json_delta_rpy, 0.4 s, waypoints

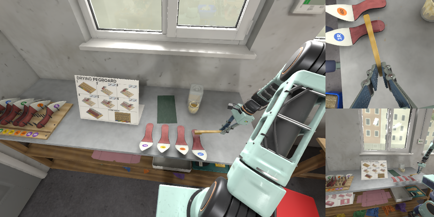R 462 -178 74, -8 33 -94, 99 10 -5, 13. Base. Head 6 49. Camera -3 143 763, 66 7 -75, 10 -99 0

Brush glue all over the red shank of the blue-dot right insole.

{"arm": {"position": {"x": 48.4, "y": 30.3, "z": 62.3}, "rotation": {"roll": -6.9, "pitch": -1.7, "yaw": 1.5}, "grip": 0.07}, "base": {"forward": 0.0, "left": 0.1, "turn_left": 0.0}, "head": {"pan": -0.2, "tilt": -0.1}}
